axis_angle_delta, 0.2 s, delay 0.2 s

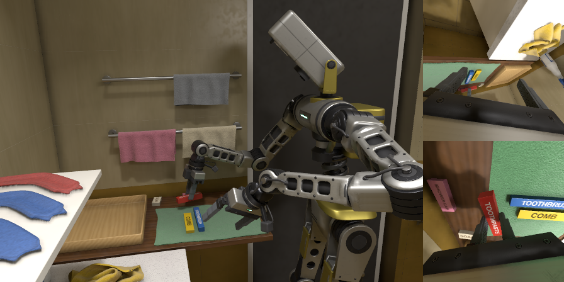R 534 -170 62, 25 3 -97, -42 90 -8, 26. L 409 239 154, 61 -38 -70, 79 41 46, 110. Base. Camera 438 1022 571, 0 -97 -23, -100 1 -3

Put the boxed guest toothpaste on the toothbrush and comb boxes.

right position: -0.3 3.3 0.4; rotation: 0.19 0.07 0.98 15.6; gripper: 2.0
left position: 0.0 0.0 0.0
base: 0.0 0.0 0.0
